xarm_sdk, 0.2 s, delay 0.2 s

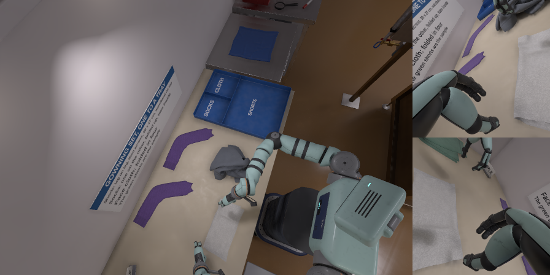R 483 79 137, 0 0 -100, 71 71 0, 40, tips 12 14 105, 18 66 105, 3 66 105. L 527 338 128, 0 0 -100, -71 70 0, 39, tips 13 -14 104, 18 -65 105, 3 -66 105. Base. Camera 462 163 1213, 22 -33 -92, -92 -37 -10
right.set_servo_cartesian([483.1, 79.4, 136.7, 179.9, 0.2, 135.0])
right.set_gripper_position(417)
right.move_thumb(12.4, 13.5, 104.6)
right.move_index(17.7, 65.5, 105.2)
right.move_middle(3.0, 65.8, 105.1)
left.set_servo_cartesian([527.4, 338.3, 128.5, 180.0, 0.0, -134.8])
left.set_gripper_position(415)
left.move_thumb(12.6, -13.6, 104.3)
left.move_index(17.7, -65.4, 105.2)
left.move_middle(3.0, -65.5, 105.0)
base.move(0.0, 0.0, 0.0)

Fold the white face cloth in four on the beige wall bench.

right.set_servo_cartesian([469.4, 93.9, 108.1, 180.1, 0.2, 138.9])
right.set_gripper_position(353)
right.move_thumb(12.5, 18.2, 104.1)
right.move_index(17.7, 62.5, 105.2)
right.move_middle(3.1, 63.0, 105.0)
left.set_servo_cartesian([527.4, 338.3, 128.4, 180.0, 0.0, -134.7])
left.set_gripper_position(414)
left.move_thumb(12.7, -13.7, 104.3)
left.move_index(17.6, -64.8, 105.2)
left.move_middle(3.0, -65.7, 105.0)
base.move(0.1, 0.0, 0.0)
